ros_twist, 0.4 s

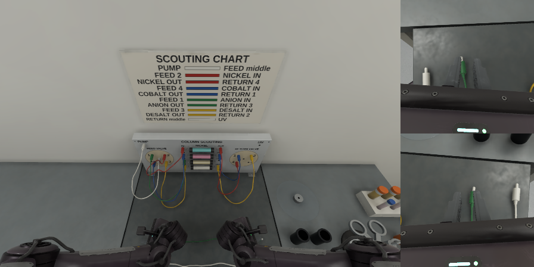R 297 -225 64, 16 -63 -76, -98 -21 -4, 19. L 288 216 62, 12 64 -76, 99 -17 1, 19. Base. Head 0 48. Camera 132 -1 852, 67 0 -74, 0 -100 0

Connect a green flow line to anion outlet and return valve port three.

right_twist: {linear: {x: -0.010, y: -0.020, z: -0.029}, angular: {x: -0.07, y: 0.07, z: -0.14}}
right_gripper: {position: 0.019}
left_twist: {linear: {x: -0.007, y: 0.000, z: -0.025}, angular: {x: 0.06, y: 0.00, z: 0.13}}
left_gripper: {position: 0.019}
cmd_vel: {linear: {x: 0.000, y: 0.000}, angular: {z: 0.000}}
head: {pan: 0.00, tilt: 0.00}
